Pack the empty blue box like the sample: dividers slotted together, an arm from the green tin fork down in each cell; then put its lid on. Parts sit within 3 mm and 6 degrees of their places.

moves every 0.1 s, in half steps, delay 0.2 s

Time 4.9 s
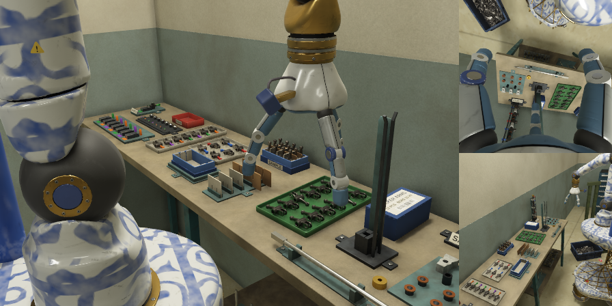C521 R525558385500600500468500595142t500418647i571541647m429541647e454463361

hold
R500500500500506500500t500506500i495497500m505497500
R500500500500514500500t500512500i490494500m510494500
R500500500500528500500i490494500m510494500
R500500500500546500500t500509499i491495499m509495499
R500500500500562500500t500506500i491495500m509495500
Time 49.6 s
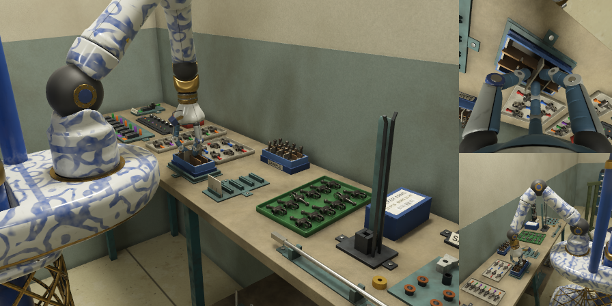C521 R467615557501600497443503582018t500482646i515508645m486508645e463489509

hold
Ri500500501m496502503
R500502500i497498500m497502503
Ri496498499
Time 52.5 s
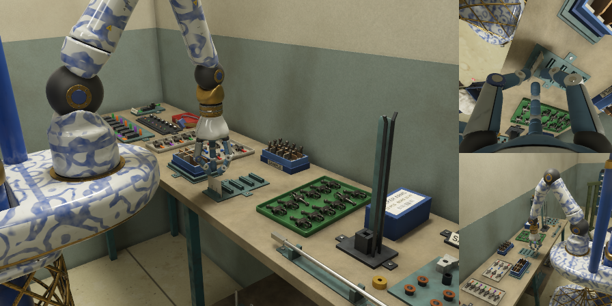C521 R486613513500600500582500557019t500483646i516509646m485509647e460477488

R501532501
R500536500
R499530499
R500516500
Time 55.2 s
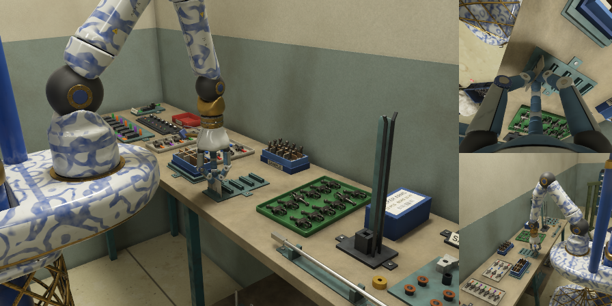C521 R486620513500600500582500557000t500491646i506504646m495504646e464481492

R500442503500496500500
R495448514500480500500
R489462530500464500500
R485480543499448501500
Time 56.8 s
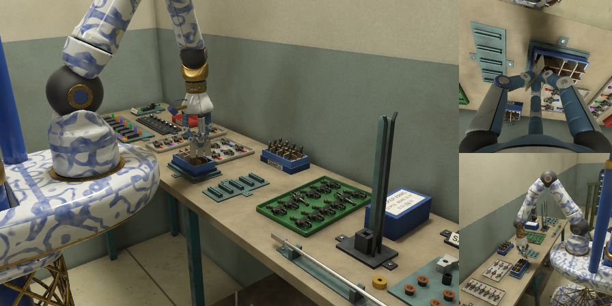C521 R473604546500600499461501592000t500491646i506504646m495504646e460480496

R494510516501480501500
hold
R499502501500498500500
hold
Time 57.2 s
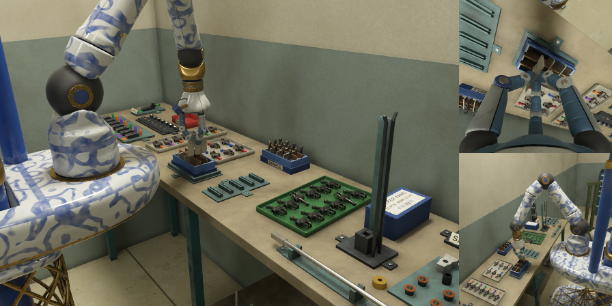C521 R471605551500600499443501582000t500491646i506504646m495504646e462482498

hold
hold
R499502499500500497500
R497506500500502494500
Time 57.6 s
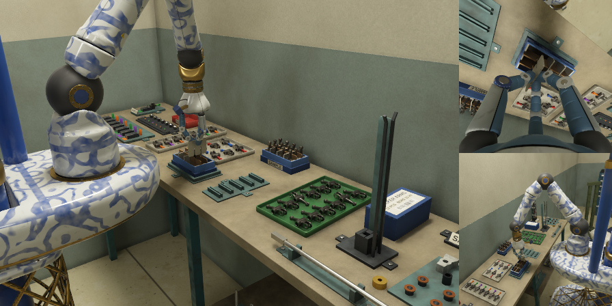C521 R471606551500600499443501582000t500491646i506504646m495504646e462482498

R499510501500502494500
R499514501
R500520500500500497500
R500524500
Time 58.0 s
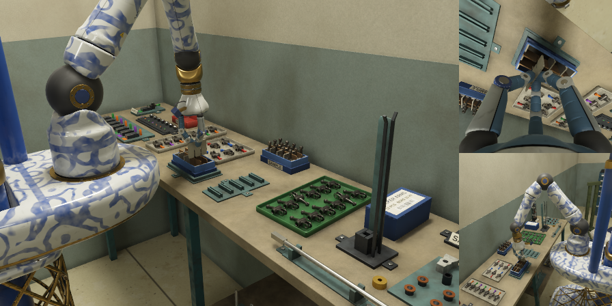C521 R471608551503600499444502583000t500491646i506504646m495504646e460482500

R500524500e512514511
R499526499
R499524499
R500522500
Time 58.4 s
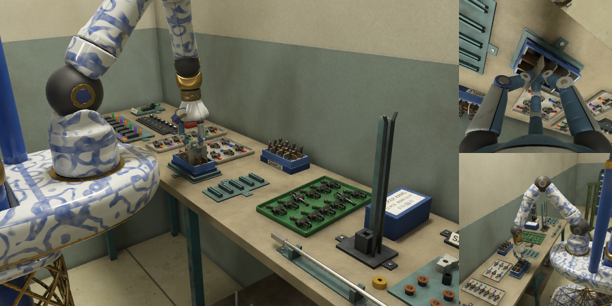C521 R471613551504600499444503583000t500491646i506504646m495504646e462485503

R500512500
hold
hold
hold
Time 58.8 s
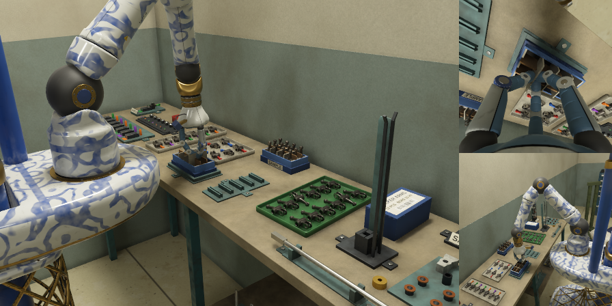C521 R471616551504600499444503583000t500491646i506504646m495504646e463487505

R500500500t500510494i487492491m513492491
Rt500501500i499500500m501500500
Rt500499500i501500500m499500500
Rt500499500i501501500m499501500
Rt500499499i502501500m499501499
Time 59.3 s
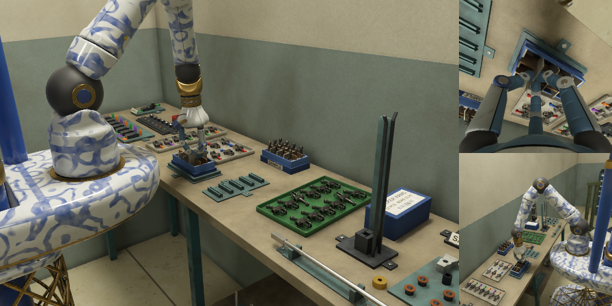C521 R471616551504600499444503583001t500489647i506504646m494505646e463487505

Rt500498499i503502500m498501499
Rt500493499i509505500m493504500
Rt500492500i511505501
Rt500496501i512506502m493504502
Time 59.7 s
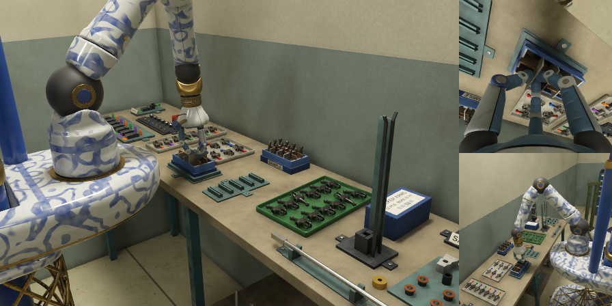C521 R471616551504600499444503583006t500486646i508505645m492506645e463487505

Rt500500501i511505503m493503502
R499500501i509505503m493503502
R497500503i508504503m493503502
hold
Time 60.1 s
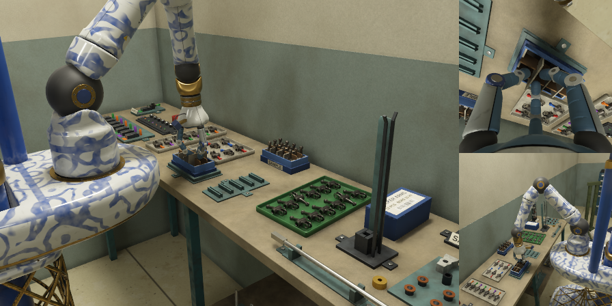C521 R471615551504600499444503583018t500482647i516509645m486508646e463486505

Ri500500501
Ri495498500m497502502
R501502501i494497499
hold
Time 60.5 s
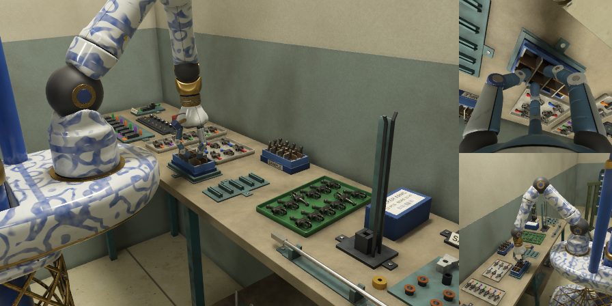C521 R471615551504600499444503583023t500482647i519511647m484508646e463486505

R503492500500502500500m498503502
R504476498500504500500
R518468489501516501500m500501501
R540470474503534503500m502499499
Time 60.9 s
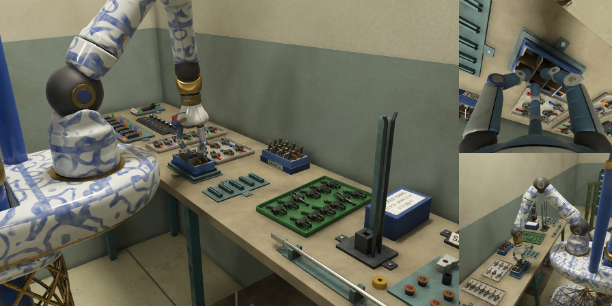C521 R471613551504600499445503583021t500482647i515509647m482510648e462485504

R565480462504554504500m503498499
R581494452506572505500
R591502445507580504500
R594504442506582505500
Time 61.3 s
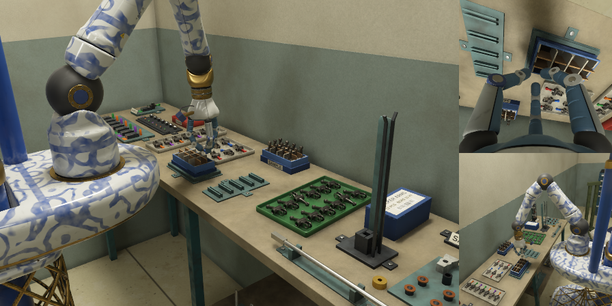C521 R483609544501600501479499598020t500482647i515509647m484509647e465483495

R595502443506582505500
R595504443505582507500
R594504445505582507500
R594502445503580508500
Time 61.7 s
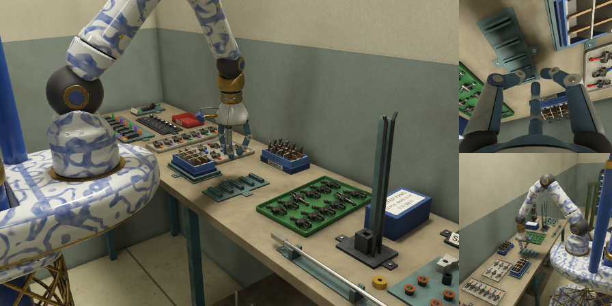C521 R504610532499600506539495592019t500482647i515509647m485509647e471485488

R594502442503582508500
R594504442502582510500
R595504443502582510500
R595504443502580510500
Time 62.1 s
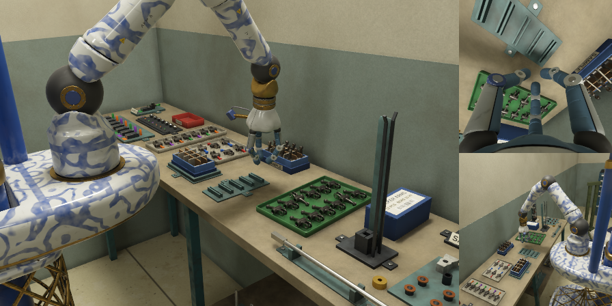C521 R524610521496599510584498554019t500482647i515509647m485509647e479490482

R594504445502580513500
R592504443501580514500
R594504445499580513500
R594504445499580513500
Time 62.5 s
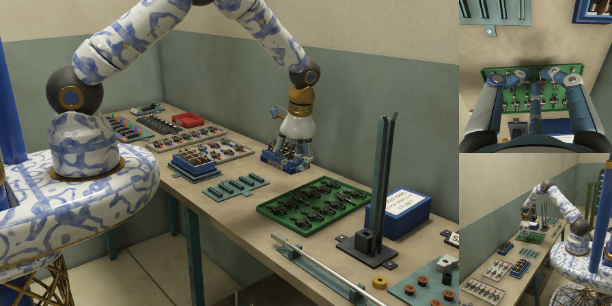C521 R544611509493599514600508497019t500482647i515509647m485509647e487500479

R595506443499580516500
R595508443499580516500
R580516454499568513500
R558530466498550509500
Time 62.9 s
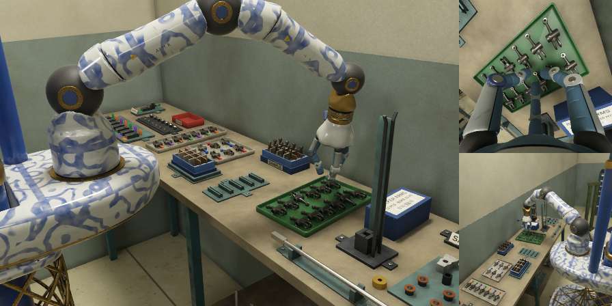C521 R564612497490598518579519442019t500482647i515509647m485509647e497517477

R534540480499530504500
R515538492
R504526498
R500512500
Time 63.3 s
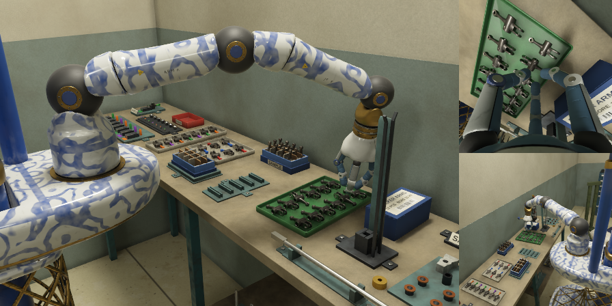C521 R572619492490597520561522424019t500482647i515509647m485509647e502532474

R500502500
hold
hold
hold
Rt500519493i498499500m502499500
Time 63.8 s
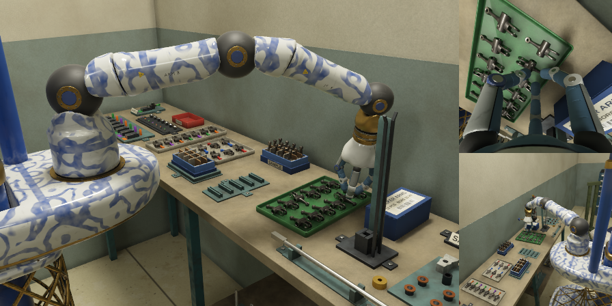C521 R572621492490597520562522424019t500482647i515509647m485509647e502533474

Rt500525485
Rt500526481
Rt500523478
Rt500518480
Rt500515482
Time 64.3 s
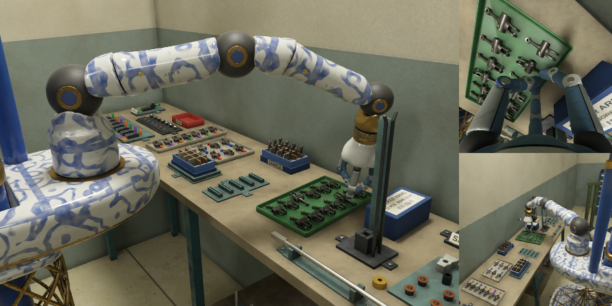C521 R572621492490597520562522424011t500508631i514508647m487508647e502533474

Rt500510483
hold
R500500500t500502494
Rt500500496
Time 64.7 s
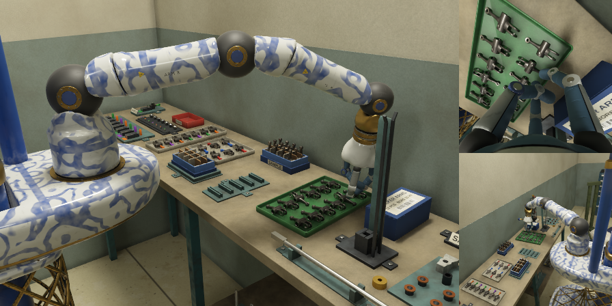C521 R572621492490597520562522424023t500527608i514508647m487508647e502533474

Rt500500496
Rt500500496
R500502500t500500498
R500510500
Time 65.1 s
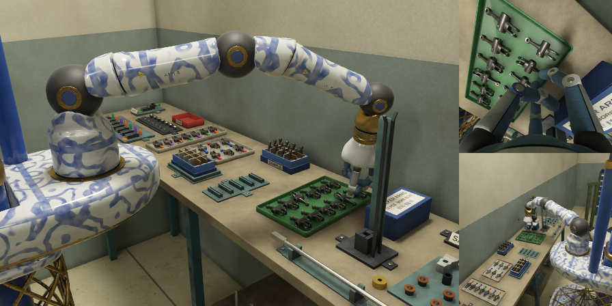C521 R572621492490597520562522425023t500528601i514508647m487508647e502533474

R503522500t500500501
R503528500
R500530500t500500502
R499524501
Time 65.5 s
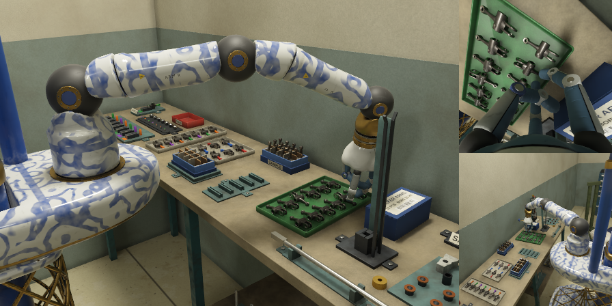C521 R573625492490597520562522425023t500528601i514508647m487508647e502537474

R499520501
hold
Rm497503502
Ri500501501m496505503
